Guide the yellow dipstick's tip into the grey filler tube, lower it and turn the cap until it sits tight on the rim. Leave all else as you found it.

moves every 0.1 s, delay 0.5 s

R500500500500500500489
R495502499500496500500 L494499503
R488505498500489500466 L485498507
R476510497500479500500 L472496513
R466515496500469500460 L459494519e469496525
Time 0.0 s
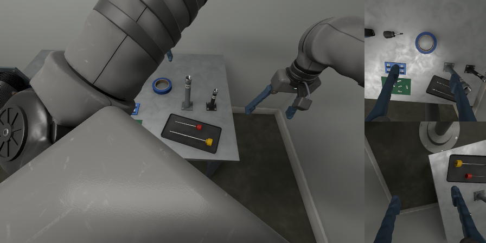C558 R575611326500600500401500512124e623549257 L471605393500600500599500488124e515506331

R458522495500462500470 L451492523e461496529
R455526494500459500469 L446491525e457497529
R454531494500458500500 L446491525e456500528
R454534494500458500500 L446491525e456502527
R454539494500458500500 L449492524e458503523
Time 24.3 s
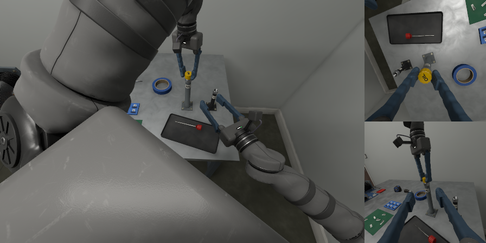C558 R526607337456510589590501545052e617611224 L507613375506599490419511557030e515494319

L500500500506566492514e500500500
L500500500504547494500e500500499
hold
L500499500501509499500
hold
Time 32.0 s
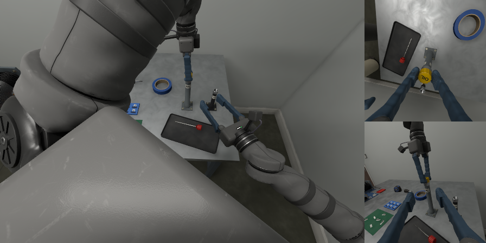C558 R526607337456510589590501545052e617611224 L507614375508599489513510599030e514494320

L500500500
L500500500500496500500
L500500500498480502500
L499500500496461504500
L500500500495446506500
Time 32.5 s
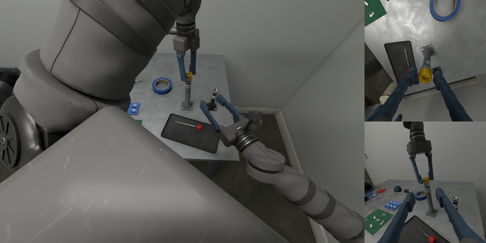C558 R526607337456510589590501545052e617611224 L507614375508599489558505581044e514494321

L500500500495441507500e522518490
L501500500496439507500e514512493
L500500500495439507500e505504497
L500500500495439507500e499499500
L500500500495439507500e500500500
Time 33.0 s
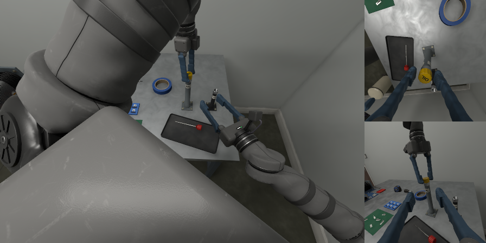C558 R526607337456510589590501545052e617611224 L507614375508599489533508594044e516496320

L500500500495439507500e500499500
L500500500495439507500e501501499
L500500500495439507500e500500500
L500500500495439507500e499499500
L500500500495439507500e500500500
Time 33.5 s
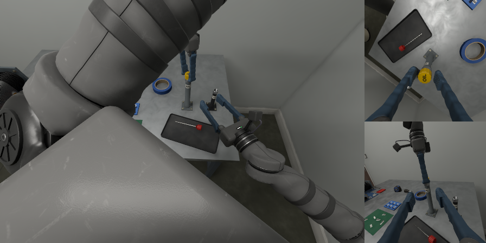C558 R526607337456510589590501545052e617611224 L507614375508599489446514583044e522500317

L500500500495442507460e500500500
L500500500497458505460e501501500
L500500500498475503460e501501499
Le501501500
L500500500500496501461
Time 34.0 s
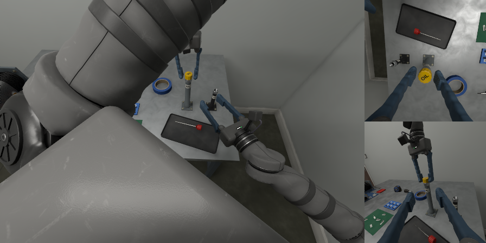C558 R526607337456510589590501545052e617611224 L507614375508599489401509508044e522500317

hold
hold
hold
hold
hold
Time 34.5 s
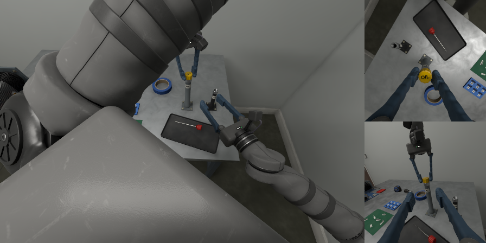C558 R526607337456510589590501545052e617611224 L507614375508599489408503460030e522500317

L499500500501519498500
L499500500503538496500
L499500500504552494500
L500500500504556492500
L500500500504557492500e480486509
L500500500504556492500e488492506
L500500500504547493500e495497503
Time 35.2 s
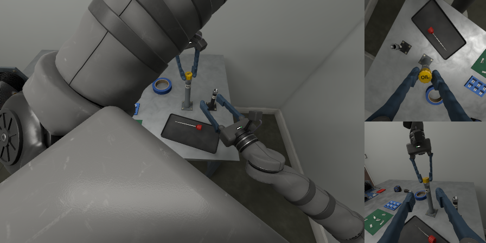C558 R526607337456510589590501545052e617611224 L507614375508599489407503464030e522500317

L500499500502538494500e496498503
L500499500501530495500e497499503
L500499500501527496500e497499503
L500499500501526496500e497499503
L500499500501525496500e497499503
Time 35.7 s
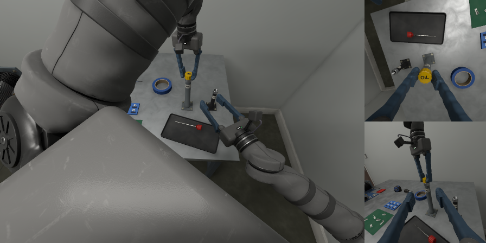C558 R526607337456510589589501545052e617611224 L507614375506599490413511549030e515494320

L500499500501521497500e497499502
L500499500501516498500e497499502
L500500500500498500500e500500500
hold
hold
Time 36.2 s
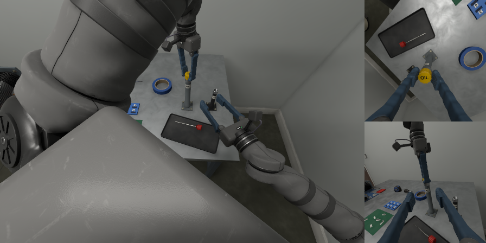C558 R526607337456510589590501545052e617611224 L507614375507599490440513579030e515494320

hold
hold
L500500500500507500500e500500500
L500500500501514499500e500500500
L500500500501521498500e500500500
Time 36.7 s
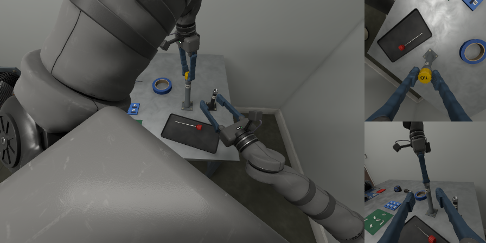C558 R526607337456510589590501545052e617611224 L507614375508599490452513587030e514494320

L500500500502523497500e500500500
L500500500502517498500e499499500
Le498499501
hold
hold
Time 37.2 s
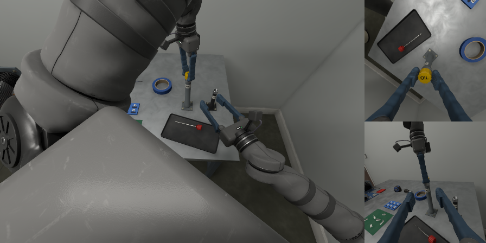C558 R526607337456510589590501545052e617611224 L507614375507599489458513590030e514494320

L500500500499502500534
hold
hold
hold
L500500500500501499500
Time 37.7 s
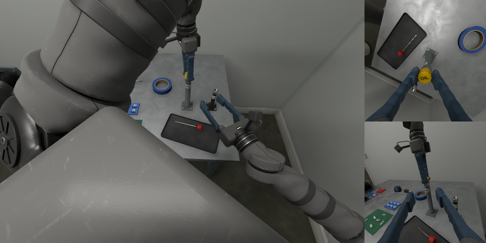C558 R526607337456510589590501545052e617611224 L507614375507599490474512596030e515494320

hold
hold
hold
L500499500500500500522
L499493500
L498485502500500500540
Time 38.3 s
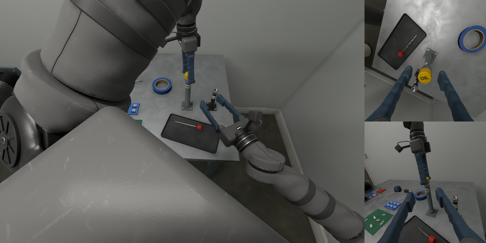C558 R526607337456510589590501545052e617611224 L507614375507599489476512596064e514494320

L492475506500500500540
L484469510500500500533
L472469517
L463473521
L460479523e484498515
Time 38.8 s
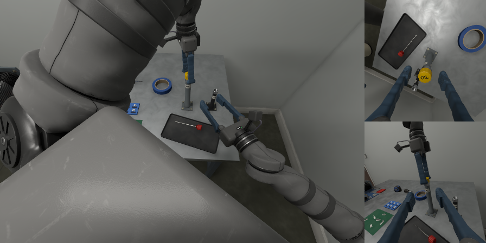C558 R526607337456510589590501545052e617611224 L507613375508599490476512596078e514493320

L464484520e489502515
L472488516e493504512
L479492512e496504509
L487495507
L494498503
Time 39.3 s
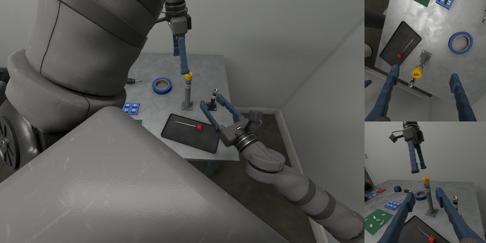C558 R526607337456510589590501545052e617611224 L497601381508599490476512596124e507488320

hold
hold
hold
hold
hold
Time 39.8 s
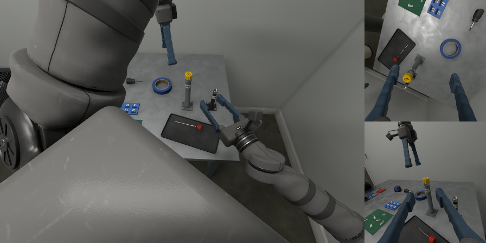C558 R526607337456510589590501545052e617611224 L487597386508599489476512596124e504489325

hold
hold
hold
hold
hold
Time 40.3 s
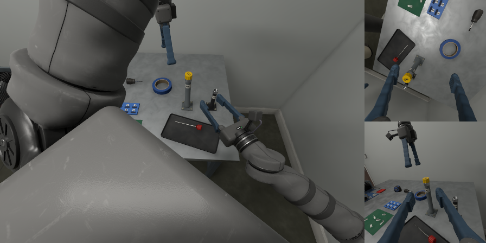C558 R526607337456510589590501545052e617611224 L487597386508599490476512596124e504489325

hold
hold
hold
hold
hold
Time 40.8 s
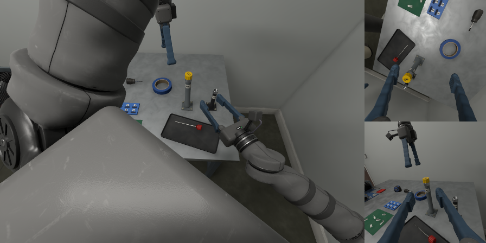C558 R526607337456510589590501545052e617611224 L487597386508599490476512596124e504489325

done
